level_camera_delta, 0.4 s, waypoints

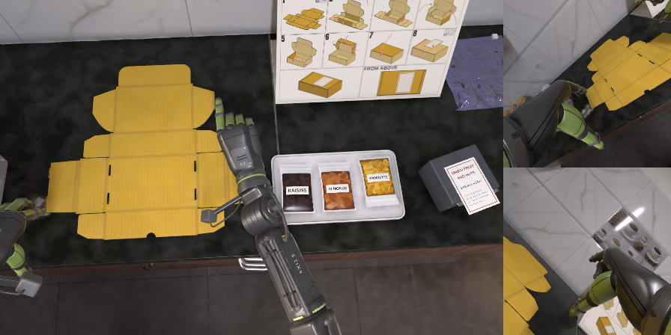R -42 852 392, -11 62 78, -32 -76 56, 72, tips 15 -12 123, 16 106 124, 6 43 75, -10 40 66, -22 39 59. L -379 772 128, 0 100 0, 2 0 -100, 96, tips 15 12 123, 21 -106 124, 4 -106 125, -13 -107 122, -28 -104 102. Base. Camera 1842, 1 94 33, 100 -1 0

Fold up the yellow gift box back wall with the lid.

R495528497484507519499t500500500i500500500m499500500r499500501l501499501 L500500500 B500500500
